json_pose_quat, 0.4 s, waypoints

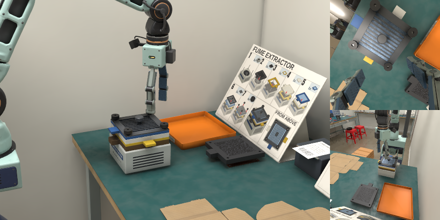R 525 15 212, 0 0 -100, 66 75 0, 98. Base. Camera -48 -1366 806, 37 85 -38, 92 -39 1
{"arm": {"position": [0.525, 0.015, 0.212], "rotation": [0.001, -0.352, -0.936, 0.000], "gripper": 0.098}, "base": [0.000, 0.000, 0.000]}

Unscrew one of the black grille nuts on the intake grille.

{"arm": {"position": [0.530, 0.012, 0.206], "rotation": [0.002, -0.699, -0.715, 0.000], "gripper": 0.046}, "base": [-0.001, -0.001, 0.000]}
